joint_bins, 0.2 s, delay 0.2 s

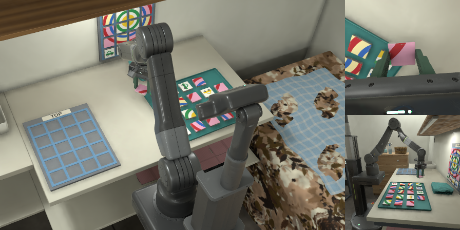R joints 6 47 78 0 55 46, 595 -125 78, 0 0 -100, 79 61 0, 50. Torso joints 419. Base. Camera -678 526 1473, 57 -37 -74, -47 -88 7

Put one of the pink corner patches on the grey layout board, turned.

109 127 130 128 127 124 108 128 128 128 128
